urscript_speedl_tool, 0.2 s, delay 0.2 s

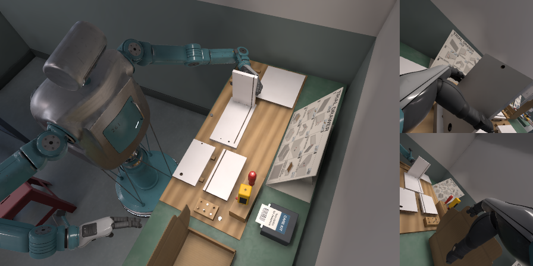R -336 865 187, 41 91 10, 88 -42 22, 96, tips 15 -12 123, 21 106 124, 4 106 125. L 109 1029 861, -45 10 -89, -89 2 45, 96, tips 25 20 120, 23 -107 122, 6 -107 124. Base. Camera 1172, -9 85 52, 99 11 0

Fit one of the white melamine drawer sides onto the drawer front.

speedl(in_tool([0.000, 0.000, 0.000, 0.00, 0.00, 0.00]), a=5) # right
rq_move(0) # right
set_thumb([0.000, 0.000, 0.000]) # right
set_index([0.000, 0.000, 0.000]) # right
set_middle([0.000, 0.000, 0.000]) # right
speedl(in_tool([-0.001, 0.001, 0.002, 0.00, 0.00, 0.00]), a=5) # left
rq_move(0) # left
set_thumb([-0.002, 0.023, -0.015]) # left
set_index([-0.001, -0.025, -0.015]) # left
set_middle([-0.003, -0.026, -0.014]) # left
set_base([0.000, 0.000, 0.00])
